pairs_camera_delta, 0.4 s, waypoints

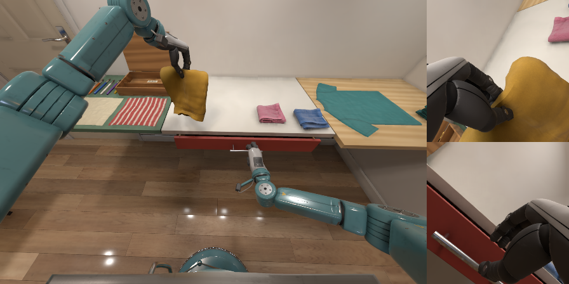R 164 53 661, 1 -8 100, 2 -100 -8, 34, tips 15 22 125, 21 71 126, 4 72 125. L -113 -255 529, 4 60 80, -57 67 -48, 3, tips 18 -38 124, 22 -57 126, 5 -56 125. Base. Head 0 50. Camera 625, 0 -64 -77

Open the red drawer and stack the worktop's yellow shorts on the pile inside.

R: position x=+4 y=+0 z=+69 rotation rx=+0.0 ry=+0.4 rz=+0.3 grip=+1 thumb thumb_x=+0 thumb_y=-1 thumb_z=+0 index index_x=+0 index_y=+0 index_z=+0 middle middle_x=+0 middle_y=+0 middle_z=+0 | L: position x=+0 y=+0 z=+0 grip=-3 thumb thumb_x=+3 thumb_y=-37 thumb_z=-20 index index_x=-3 index_y=+26 index_z=-13 middle middle_x=+0 middle_y=+13 middle_z=-6 | base forward=+0 left=+0 turn_left=+0.0
